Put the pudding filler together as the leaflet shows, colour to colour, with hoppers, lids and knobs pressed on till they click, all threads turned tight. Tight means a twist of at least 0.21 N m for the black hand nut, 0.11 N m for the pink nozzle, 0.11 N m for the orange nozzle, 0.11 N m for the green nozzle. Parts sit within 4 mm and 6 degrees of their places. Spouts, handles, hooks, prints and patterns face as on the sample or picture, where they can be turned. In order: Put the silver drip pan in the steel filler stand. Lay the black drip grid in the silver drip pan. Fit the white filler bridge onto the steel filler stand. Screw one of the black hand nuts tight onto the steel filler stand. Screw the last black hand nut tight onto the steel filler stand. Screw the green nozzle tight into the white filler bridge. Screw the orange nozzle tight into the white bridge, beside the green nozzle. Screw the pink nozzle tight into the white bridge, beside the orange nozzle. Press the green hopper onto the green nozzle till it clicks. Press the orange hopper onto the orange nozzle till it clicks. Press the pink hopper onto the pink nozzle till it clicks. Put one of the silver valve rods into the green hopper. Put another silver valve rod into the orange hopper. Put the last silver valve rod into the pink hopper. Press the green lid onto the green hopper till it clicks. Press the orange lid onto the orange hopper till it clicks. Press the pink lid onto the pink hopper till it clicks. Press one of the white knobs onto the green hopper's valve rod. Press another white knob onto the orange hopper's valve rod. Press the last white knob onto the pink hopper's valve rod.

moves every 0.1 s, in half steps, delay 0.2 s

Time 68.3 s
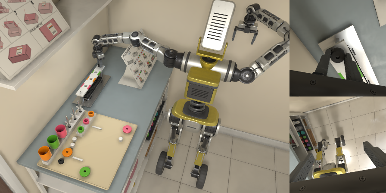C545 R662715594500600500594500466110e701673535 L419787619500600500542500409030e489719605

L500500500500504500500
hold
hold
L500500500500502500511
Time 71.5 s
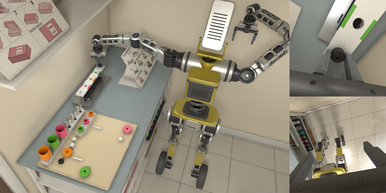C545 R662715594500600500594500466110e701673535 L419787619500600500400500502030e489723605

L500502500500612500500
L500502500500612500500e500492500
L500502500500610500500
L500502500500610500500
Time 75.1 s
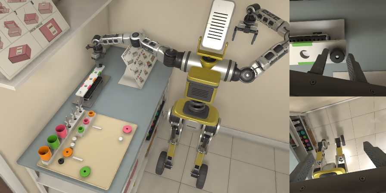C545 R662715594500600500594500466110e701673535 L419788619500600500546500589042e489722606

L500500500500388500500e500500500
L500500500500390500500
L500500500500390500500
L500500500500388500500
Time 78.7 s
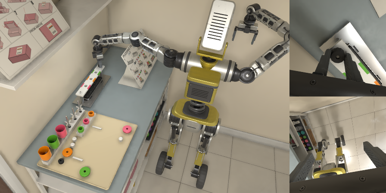C545 R662715594500600500594500466110e701673535 L419788619499600500525500403039e489720605

L502500499500412500500
L501500502500392500500
L500500500500388500500e502500499
L499500498500388500500
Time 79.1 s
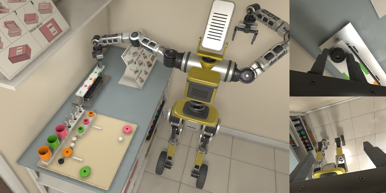C545 R662715594500600500594500466110e701673535 L419788619500600500545500411041e488720605

L502500499500388500500
L500500500500388500500
L501500502500390500500
L500500500500390500500e500504500
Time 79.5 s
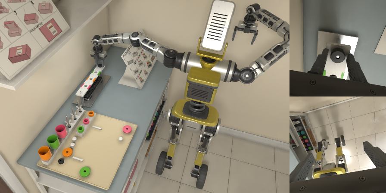C545 R662715594500600500594500466110e701674535 L419788618500600500597500474041e489720605

L500500500500388500500
L500500500500388500500
L500500500500390500500e498500501
L500500500500390500500
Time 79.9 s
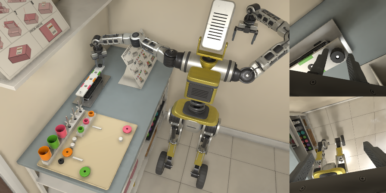C545 R662715594500600500594500466110e701673535 L419788619500600500578500563041e489722606

L500500500500388500500
L500500500500388500500
L500500500500388500500e497498499
L500500500500388500500
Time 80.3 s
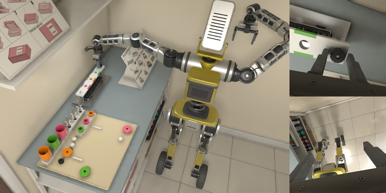C545 R662715594500600500594500466110e701673535 L419788619500600500505500600041e489723606

L500500500500390500500
L500500500500390500500
L500500500500396500460
L500500500500432500460
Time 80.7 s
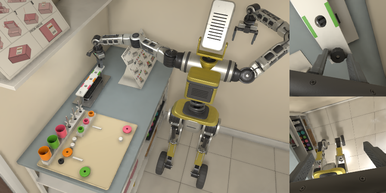C545 R662715594500600500594500466110e701673535 L419788619500600500437500578041e489723605

L500500500501482502460
L500500500500540500500e500494500
L500500500500588500500
L500500500500608500500
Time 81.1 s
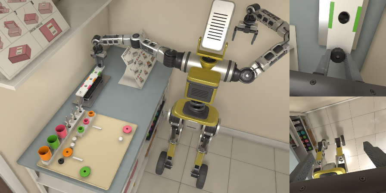C545 R662715594500600500594500466110e701673535 L419788619500600500408500539030e489724606

L500500500500612500500e500494500
L500500500500612500500
L500500500500612500500
L500500500500612500500
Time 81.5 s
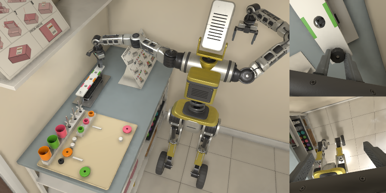C545 R662715594500600500594500466110e701673535 L419788619500600500457500591030e489723606

Re500502500 L500500500500610500500e497492497
L500500500500610500500
L500500500500612500500
L500500500499612498500
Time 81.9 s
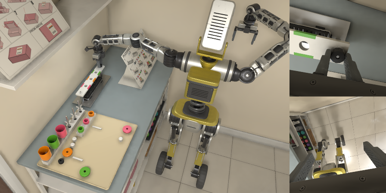C545 R662715594500600500594500466110e701673535 L419788619500600500539500592030e489722606

L500500500499612498500
Re500502500 L500500500500612500500e497492497
L500500500500612500500
L500500500500610500500
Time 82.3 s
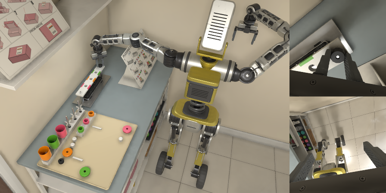C545 R662715594500600500594500466110e701673535 L419788618500600500595500533030e489722605

L500500500500610500500
L500500500500612500500e497492497
L501500502500612500500
L500500500499612498500
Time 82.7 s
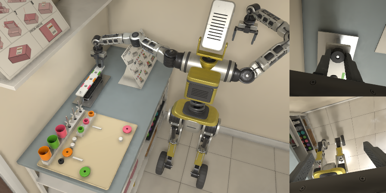C545 R662715594500600500594500466110e701674535 L419788618500600500588500452030e489721605

L500500500499604498500
L500500500500564500500
L500500500500524500500
hold
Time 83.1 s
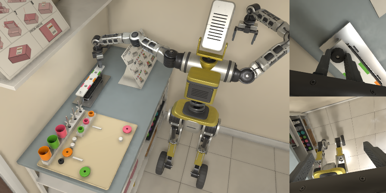C545 R662715594500600500594500466110e701674535 L419788619500600500525500403030e488720605

hold
L500500500500500500512
L500500500500494500500
L500500500500456500500e499494498
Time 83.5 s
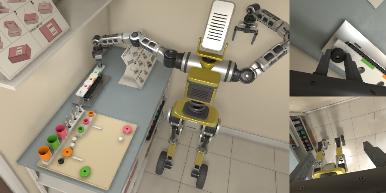C545 R662715594500600500594500466110e701674535 L419788619500600500514500401030e488720605

L500500500500414500500
L500500500500394500500
L500500500500390500500
L501500502500388500500
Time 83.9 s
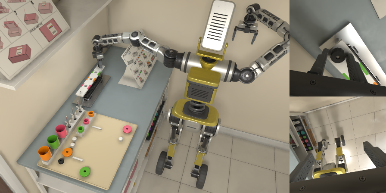C545 R662715594500600500594500466110e701674535 L419788618500600500554500416042e489720605

L502500499500388500500e501502502
L500500500500388500500
L500500500500388500500
L500500500500390500500
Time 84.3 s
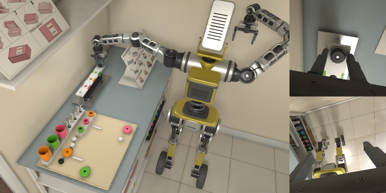C545 R662715594500600500594500466110e701674535 L419788619500600500599500484042e489721605

L500500500500390500500e498500501
L500500500500388500500
L500500500500388500500
L500500500500390500500
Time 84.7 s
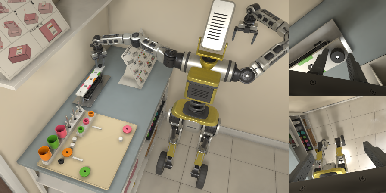C545 R662715594500600500594500466110e701674535 L419788619500600500578500563042e489722606

L500500500500390500500
L500500500500388500500e502498499
L500500500500388500500
L500500500500388500500
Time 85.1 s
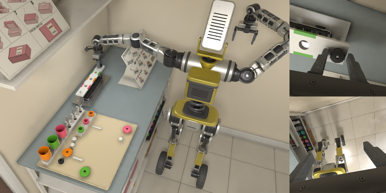C545 R662715594500600500594500466110e701674535 L419788619500600500516500599042e489723606

L500500500500388500500
L500500500501390502500e502500504
L500500500501396502460
L500500500500434500460
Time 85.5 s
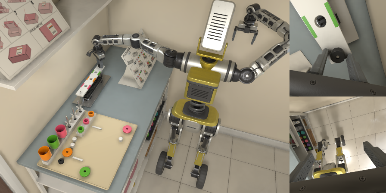C545 R662715594500600500594500466110e701674535 L419788619500600500437500578042e489724605

L500500500500474500463
hold
hold
hold
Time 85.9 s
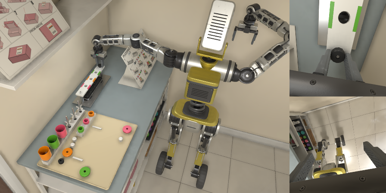C545 R662715594500600500594500466110e701674535 L419788619500600500407500537030e489724606

hold
L500500500500544500500
L500500500500586500500e497492499
L500500500500602500500
L500500500500604500500
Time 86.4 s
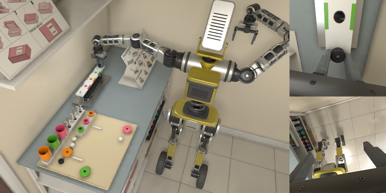C545 R662715594500600500594500466110e701674535 L419788619500600500417500556030e489724606

L500500500500604500500
L500502500500604500500
Re500502500 L500502500500604500500e496494495
L498502501499604498500
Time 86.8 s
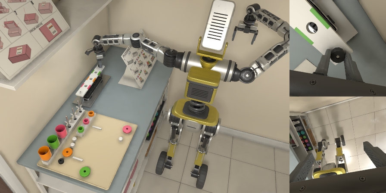C545 R662715594500600500594500466110e701673535 L419788619500600500490500600030e489723606

L498502501499604498500
L498502501500604500500
L498502501500604500500
L498502501500604500500e500492500
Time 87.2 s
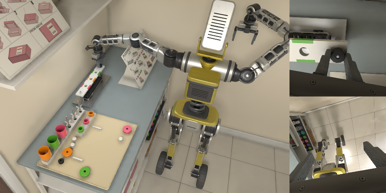C545 R662715594500600500594500466110e701674535 L419788618500600500563500578030e489722605

L498502501500604500500
L501502502502598499500
L501502502502568499500
L501500502500534500500
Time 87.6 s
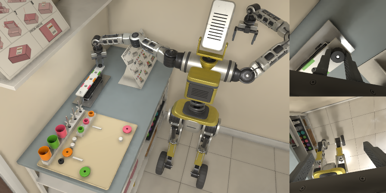C545 R662715594500600500594500466110e701674535 L419788618500600500599500512030e489721605

L501500502500516500500
L501500502500514500500
L501500502500514500500
L501500502500516500500
